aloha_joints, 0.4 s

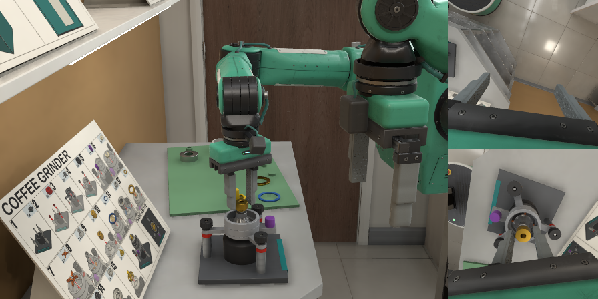R joints 96 -4 -88 80 -84 92 -26, 528 167 1017, 0 0 -100, 94 35 0, 32. L joints 165 80 -136 100 -75 116 -162, 430 559 1201, 0 0 -100, 0 100 0, 110. Torso joints 608. Camera 674 1087 1457, -12 -93 -34, -99 13 -3
[2.871, 1.395, -2.365, 1.739, -1.301, 2.023, -2.822, 1.00, 1.678, -0.071, -1.543, 1.393, -1.474, 1.606, -0.457, 0.29, 0.608]

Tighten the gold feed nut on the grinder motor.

[2.871, 1.395, -2.365, 1.739, -1.302, 2.023, -2.822, 1.00, 1.660, -0.068, -1.520, 1.399, -1.498, 1.622, -1.436, 0.29, 0.608]
